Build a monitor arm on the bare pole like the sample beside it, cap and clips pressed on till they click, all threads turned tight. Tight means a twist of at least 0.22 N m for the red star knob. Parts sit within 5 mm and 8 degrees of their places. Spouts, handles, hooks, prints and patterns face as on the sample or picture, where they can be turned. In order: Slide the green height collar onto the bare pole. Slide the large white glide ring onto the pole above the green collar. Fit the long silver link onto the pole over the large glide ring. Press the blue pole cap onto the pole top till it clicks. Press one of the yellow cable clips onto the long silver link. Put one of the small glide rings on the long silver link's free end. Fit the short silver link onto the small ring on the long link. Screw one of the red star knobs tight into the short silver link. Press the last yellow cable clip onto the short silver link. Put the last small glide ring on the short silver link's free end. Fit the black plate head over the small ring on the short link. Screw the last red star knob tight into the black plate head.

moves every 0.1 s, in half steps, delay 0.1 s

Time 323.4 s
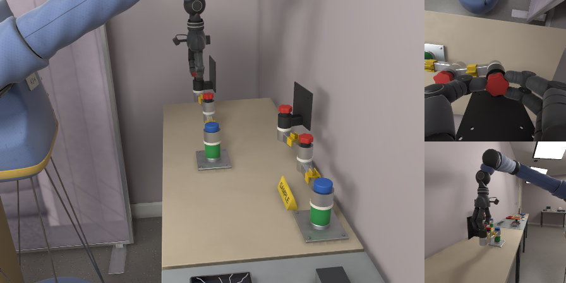C526 R483626646500600499500501600027t500476657i515525659m485525659e476513540

hold
R496500502500504500500
hold
hold
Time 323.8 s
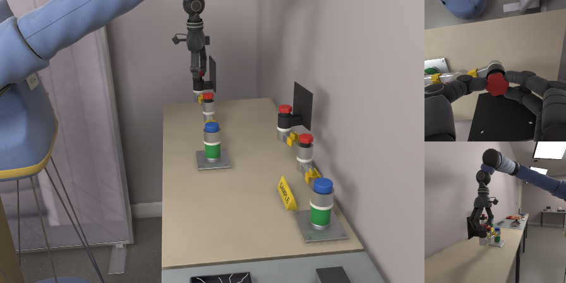C526 R483626646501600499509501600027t500476657i515525659m485525659e476513540

R496498502500498488500t500512495i500488495m500488495e484476506
R494496502500498478500t500504499i500496499m500496499e468450514
R492496500502500472500t500499500i500501500m500501500
R492496500502500474500t500498500i500502500m500502499e478468512
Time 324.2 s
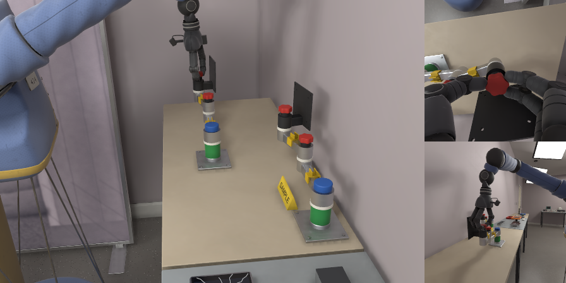C526 R483626646513599500509499600029t500474658i515525660m485526661e472506542

R496496500500500482500t500497500i500503500m500503499
R498496500t500497500i500503500m500503499
Ri500503500
R498498500500494500500i500502500
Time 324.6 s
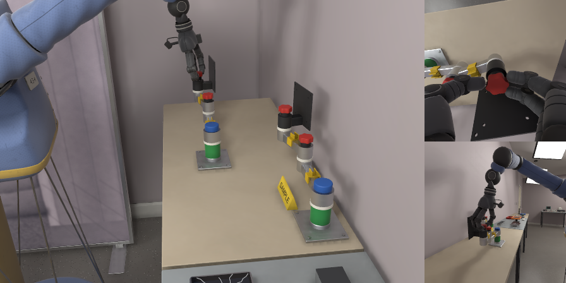C526 R483626645521598500509498600035t500471657i515529660m485529660e469503543

R498498502494464500500t500499500
R498498502486432500500t500498501e486482508
R498498504482416500500
R500496502480414498500t500503501i500496500m500496500
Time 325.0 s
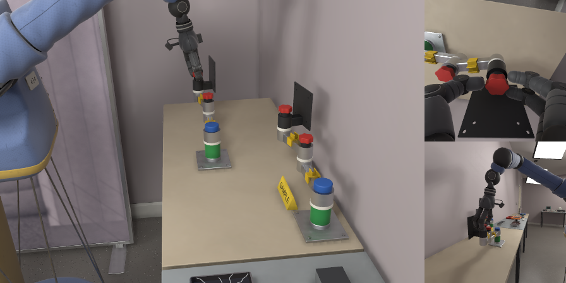C526 R483626645521598500468506595038t500470658i515530660m485530660e467499544

R500496502482414498500t500503500i500498500m500499500e478474512
R500498502484426500500t500509497i500494498m500494498
R498498502498488500500t500500499i500499500m500499500
R496498500512558500500t500505497i500494498m500494498e520524492
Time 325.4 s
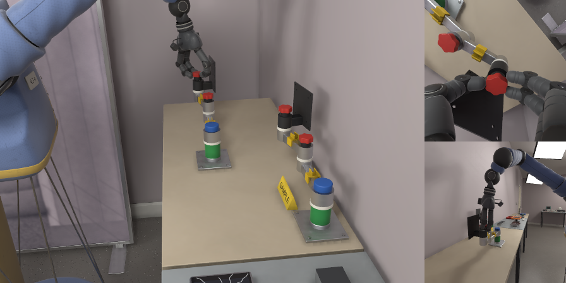C526 R483626646521598500433514573032t500473658i515526659m485527659e464496545

R496498500520594500500t500510496i500491497m500490497
R496498500522602500500t500511495m500490496e528536490
R494498500522602500500t500504499i500497499m500496499
R494498500522602500500t500498501i500501500m500501500e524536492
